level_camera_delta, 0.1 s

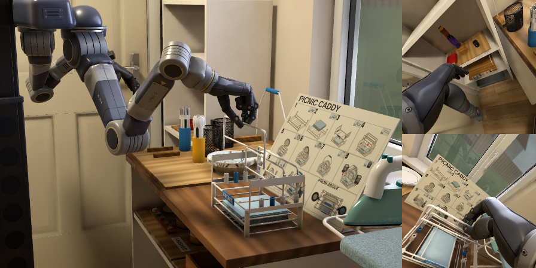R 104 281 1333, 32 94 12, 88 -35 33, 0, tips 15 38 124, 24 52 126, 6 54 125, -10 43 56, -22 42 51. L -296 353 2123, 0 100 0, -83 0 -55, 96, tips 15 12 123, 21 -106 124, 4 -106 125, -13 -107 122, -28 -104 102. Base. Camera 530, 0 23 97, 100 0 0

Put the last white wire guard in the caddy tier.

R497534487500500500499t502512496i499493497m500495498r500500500l500500500 L500500500500500500500 B500500500
